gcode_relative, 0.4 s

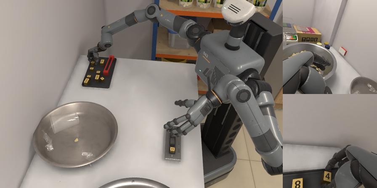R 569 -658 32, 19 11 -98, 42 -91 -3, 17, tips 17 23 124, 26 69 125, 6 44 75, -13 40 67. L 479 221 417, 53 -57 -62, -70 -71 6, 96, tips 17 13 122, 29 -106 123, 6 -107 125, -18 -107 121. Base. Camera 815 662 1109, -29 -62 -73, -91 41 1

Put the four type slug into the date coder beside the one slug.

T1 G91 G1 X0.0 Y0.0 Z0.0 A0.0 B0.0 C0.0 S4.1
T1 M100 (thumb) 0.0 8.0 0.0
T1 M100 (index) -1.3 -7.3 0.1
